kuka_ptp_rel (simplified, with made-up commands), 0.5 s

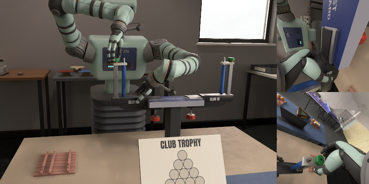R joints 135 46 -97 101 128 -110 145, 501 -65 397, 0 0 -100, 85 -53 0, 43, tips 12 12 104, 18 67 105, 4 67 105. L joints 83 36 -63 66 -85 114 -5, 495 20 220, 0 -67 -75, 100 -1 0, 40, tips 12 -10 105, 17 -62 106, 5 -62 105. Torso joints 218. Base. Camera 1562 -181 498, -96 19 -22, 19 98 2

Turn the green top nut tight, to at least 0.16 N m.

R: PTP_REL {A1 1.97, A2 0.55, A3 0.38, A4 -1.74, A5 2.40, A6 -1.31, A7 -1.55}
R: GRIP(43.0)
L: PTP_REL {A1 1.27, A2 2.72, A3 0.76, A4 2.20, A5 0.80, A6 1.77, A7 0.65}
L: GRIP(47.4)
L: SET_thumb({thumb_x 0.1, thumb_y 1.0, thumb_z 0.0})
L: SET_index({index_x 0.0, index_y -5.8, index_z 0.0})
L: SET_middle({middle_x -0.9, middle_y -6.5, middle_z 0.1})
